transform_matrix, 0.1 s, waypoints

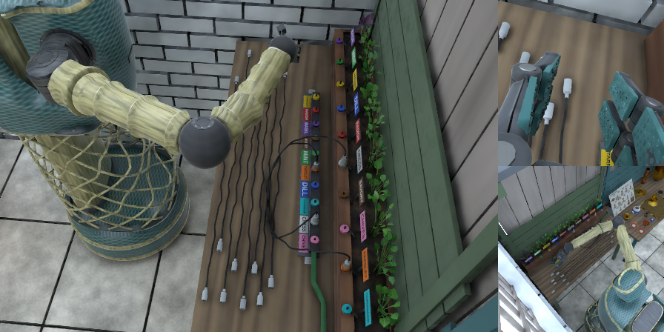R 703 109 161, 9 72 -69, 99 -13 0, 50. Base. Camera 649 -1117 1246, -3 57 -82, 100 6 0
matrix: 0.095 0.991 0.094 0.703 0.680 -0.133 0.721 0.109 0.727 -0.004 -0.686 0.161; gripper: 0.050
base: 0.000 0.000 0.000

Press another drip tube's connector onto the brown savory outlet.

matrix: 0.034 0.999 0.031 0.704 0.576 -0.045 0.816 0.126 0.817 -0.009 -0.577 0.126
base: -0.001 0.000 -0.001
